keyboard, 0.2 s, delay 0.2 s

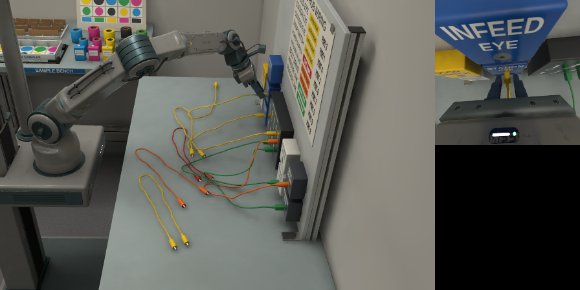R 187 823 1447, 57 82 2, 4 0 -100, 25. Base. Camera 968, 3 59 81, 100 -4 0

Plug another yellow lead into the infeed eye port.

> a17 r17 s2
